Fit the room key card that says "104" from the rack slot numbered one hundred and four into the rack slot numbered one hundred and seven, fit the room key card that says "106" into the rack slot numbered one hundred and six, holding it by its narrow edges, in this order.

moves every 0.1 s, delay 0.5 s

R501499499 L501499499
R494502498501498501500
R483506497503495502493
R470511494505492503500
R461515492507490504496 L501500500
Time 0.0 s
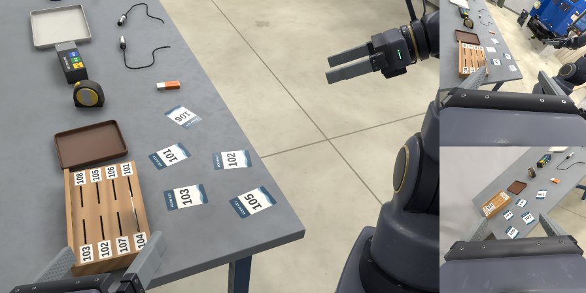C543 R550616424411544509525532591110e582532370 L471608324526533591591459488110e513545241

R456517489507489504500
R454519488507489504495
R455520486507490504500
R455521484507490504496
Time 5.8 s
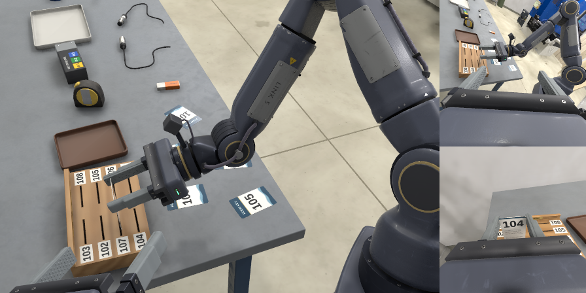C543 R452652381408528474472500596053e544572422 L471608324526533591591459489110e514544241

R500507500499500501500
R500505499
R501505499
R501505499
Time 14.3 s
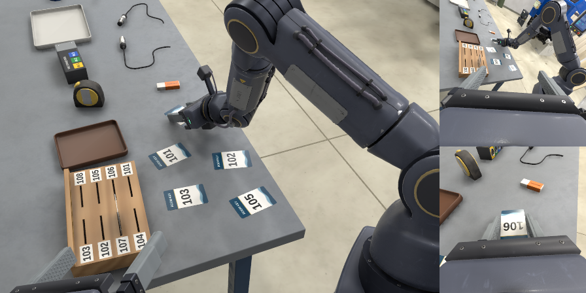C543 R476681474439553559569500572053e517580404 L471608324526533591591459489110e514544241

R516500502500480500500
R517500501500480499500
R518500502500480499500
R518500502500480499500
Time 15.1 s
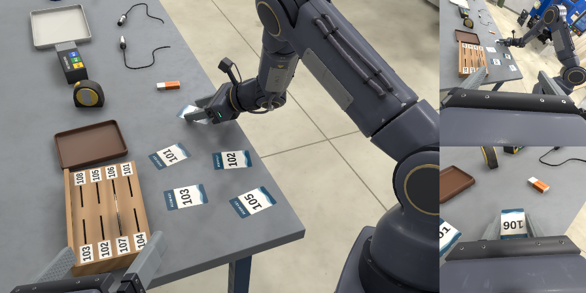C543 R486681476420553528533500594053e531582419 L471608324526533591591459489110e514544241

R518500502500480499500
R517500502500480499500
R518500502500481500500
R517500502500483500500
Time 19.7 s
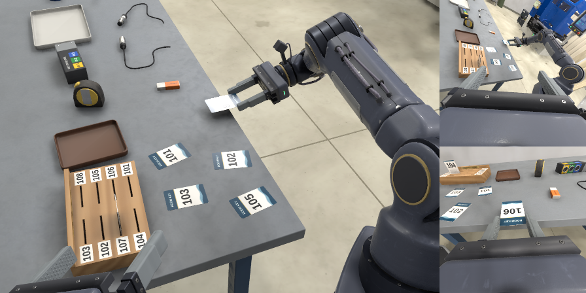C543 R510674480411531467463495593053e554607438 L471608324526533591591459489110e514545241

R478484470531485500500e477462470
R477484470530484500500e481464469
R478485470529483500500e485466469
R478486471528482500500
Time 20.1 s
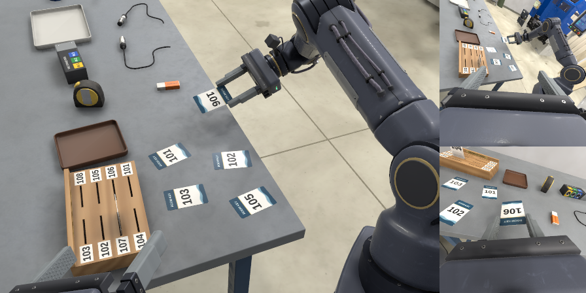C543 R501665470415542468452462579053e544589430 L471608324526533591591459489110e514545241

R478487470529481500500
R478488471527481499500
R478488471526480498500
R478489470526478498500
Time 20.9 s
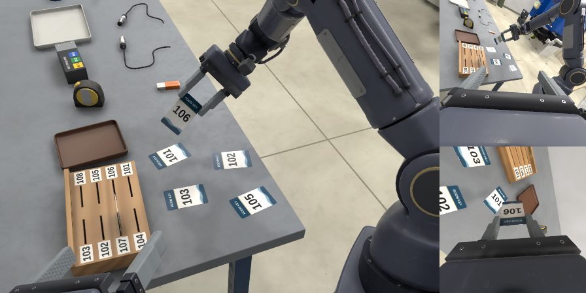C543 R482654446430567474432427497053e533562405 L471608324526533591591459489110e514544241

R478494470522474497500
R479495471520475496500
R479496472519474496500
R478496471519472496500
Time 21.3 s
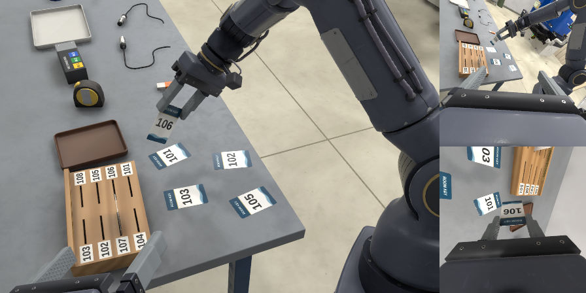C543 R473651434440577478439439450053e531555392 L471608324526533591591459489110e514544241

R479497471518472496500e487503472
R479497471517472496500
R479498471516471495500
R481499474514473495500
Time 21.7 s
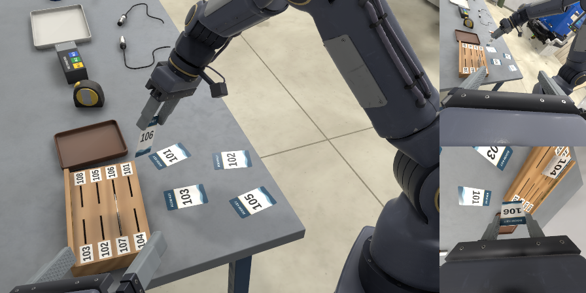C543 R464649422452586483463462415053e528552381 L471608324526533591591459488110e514544241

R483501476512476495500
R488505483509483496500
R493509489505489498500
R497510495502495499500
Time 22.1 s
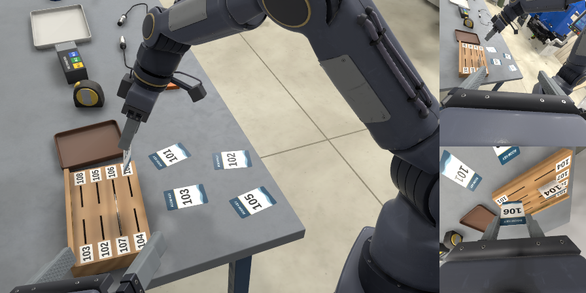C543 R455648410464592488500487401053e524553370 L471608324526533591591459489110e514544241

R500509499
hold
hold
hold
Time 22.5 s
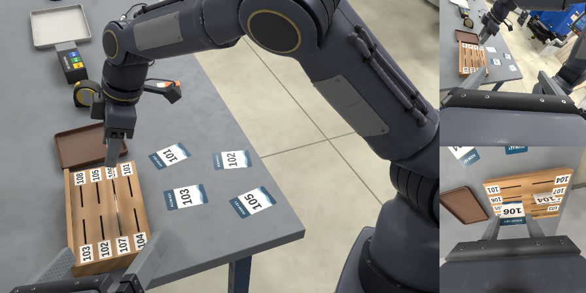C543 R449651403472596492526499404053e519556365 L471608324526533591591459488110e514544241

hold
hold
R501500501
hold
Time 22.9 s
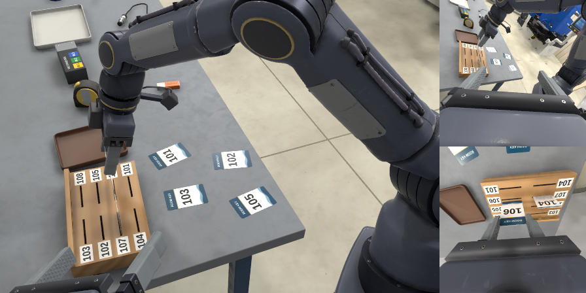C543 R449653402473596492527500404053e518557365 L471608324526533591591459489110e514544241

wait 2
R501503500
R501507500
R501508500e495505499
R501506500500500501500e496504498
R501505499
R501505500
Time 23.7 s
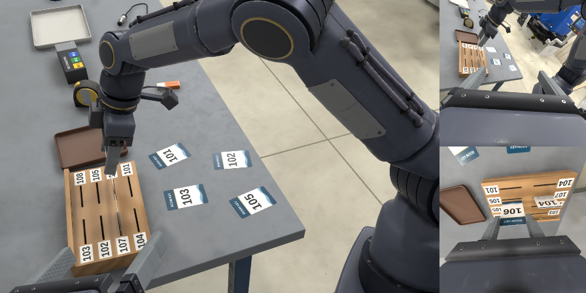C543 R449653403473596492527500404053e518558365 L471608324526533591591459488110e514544241

R501503500
hold
hold
hold
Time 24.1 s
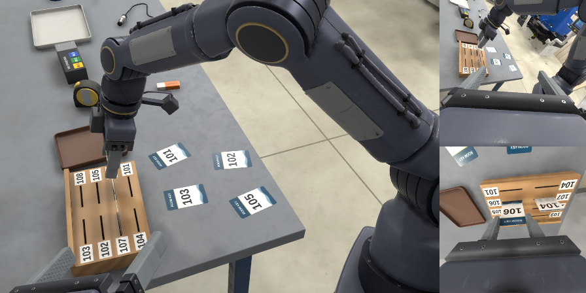C543 R449656403472596492527500404053e517559365 L471608324526533591591459488110e514544241

R501502500
R501506500
R501510500
R501511500
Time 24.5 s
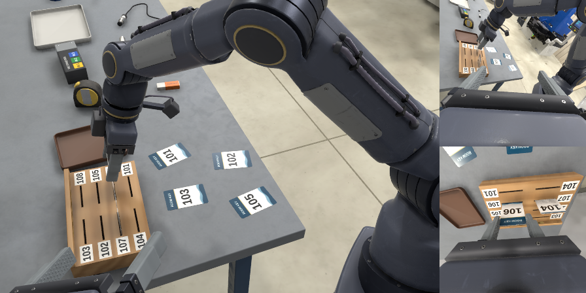C543 R449658403472596492527500404053e516559365 L471608324526533591591459488110e514544241

R501510500
R501507500
R501504500
hold
hold
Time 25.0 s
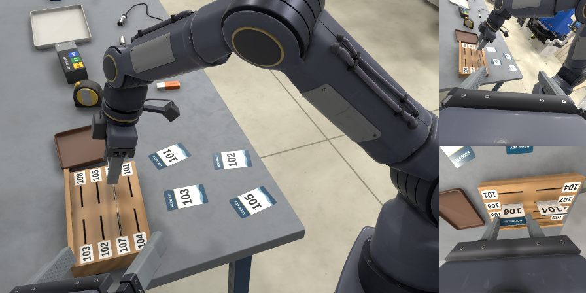C543 R449661403472596492527500404053e515561366 L471608324526533591591459489110e514544241

R501499500500500500517
hold
hold
hold
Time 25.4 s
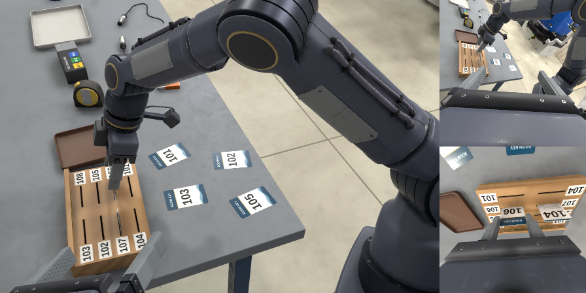C543 R449664403472596492527500404053e514562366 L471608324526533591591459488110e514544241

hold
hold
hold
hold
R504490500
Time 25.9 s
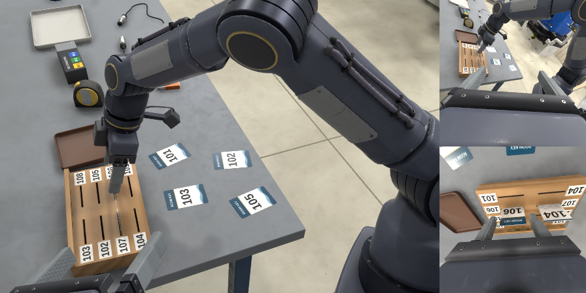C543 R449664403472596492527500404070e514562366 L471608324526533591591459488110e514544241

R508481501
R515471500
R522468497
R530466492e528472489
R536470488e532472487
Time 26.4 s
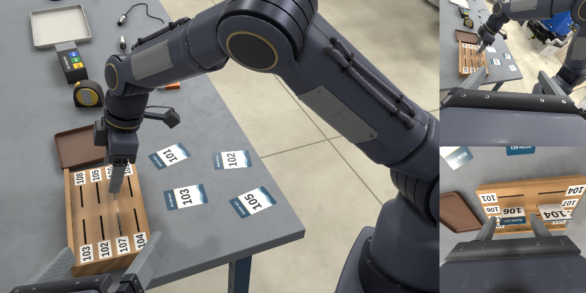C543 R449663403472596492527500404070e515561366 L471608324526533591591459488110e514544241

R534476488
R528482490
R516490494
hold
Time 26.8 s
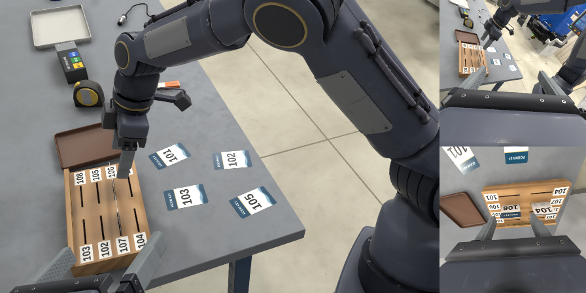C543 R457650401472596492527500404070e524551364 L471608324526533591591459488110e514544241

hold
hold
hold
hold
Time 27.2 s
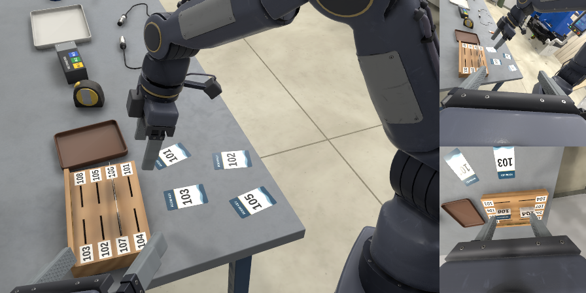C543 R468642397472596492527500404070e536543361 L471608324526533591591459488110e514544241

hold
hold
hold
hold
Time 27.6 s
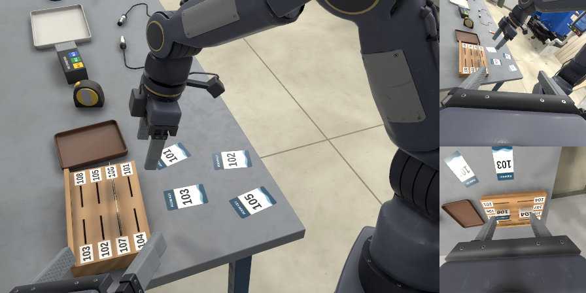C543 R468642397472596492527500404070e536543361 L471608324526533591591459488110e514544241

hold
hold
hold
hold
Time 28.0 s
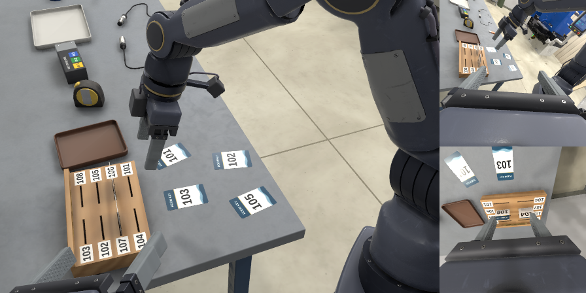C543 R468643397472596492527500404070e536543361 L471608324526533591591459488110e514544241

hold
hold
hold
hold
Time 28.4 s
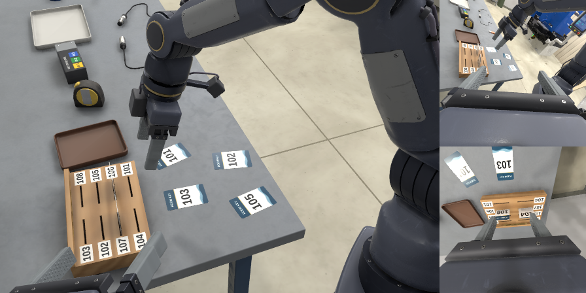C543 R468643397472596492527500404070e536543361 L471608324526533591591459488110e514544241

done
